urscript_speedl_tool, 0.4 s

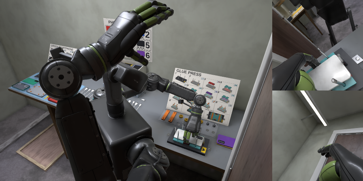R 29 150 439, 72 39 57, 33 -92 22, 96, tips 15 -12 123, 21 106 124, 4 106 125, -13 107 122, -28 104 102. L 265 873 807, 1 100 1, 48 -1 88, 70, tips 14 -3 124, 24 -88 126, 6 -88 125, -10 -43 56, -22 -42 51. Base. Camera 920, -2 55 83, 100 4 0

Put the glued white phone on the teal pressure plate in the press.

speedl(in_tool([0.000, 0.000, 0.000, 0.00, 0.00, 0.00]), a=5) # right
rq_move(0) # right
set_thumb([0.000, 0.000, 0.000]) # right
set_index([0.000, 0.000, 0.000]) # right
set_middle([0.000, 0.000, 0.000]) # right
set_ring([0.000, 0.000, 0.000]) # right
set_little([0.000, 0.000, 0.000]) # right
speedl(in_tool([0.000, 0.000, -0.050, 0.00, 0.00, 0.00]), a=5) # left
rq_move(18) # left
set_thumb([-0.001, 0.040, 0.000]) # left
set_index([0.001, -0.035, -0.003]) # left
set_middle([0.000, -0.037, 0.000]) # left
set_ring([0.000, 0.007, 0.008]) # left
set_little([0.000, 0.005, 0.005]) # left
set_base([0.000, 0.000, 0.000])
